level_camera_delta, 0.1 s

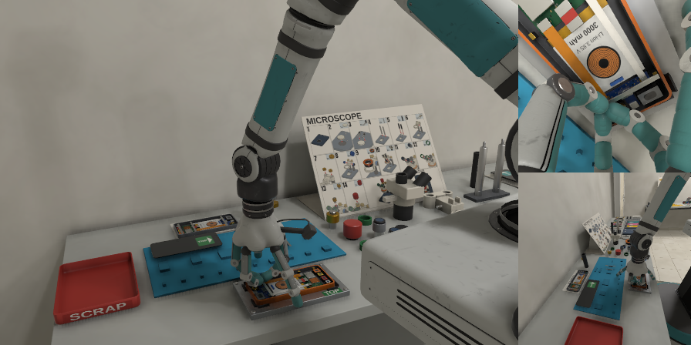R -14 477 768, 0 100 0, -93 0 -37, 1, tips 0 -8 134, 100 -32 139, 6 6 134, -7 6 134, -100 -33 140. Base. Camera 501, -1 31 95, 100 4 0

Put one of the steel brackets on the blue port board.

R500501500500500500499t500505496i501499499m497497497r504497497l499500499 B500500500
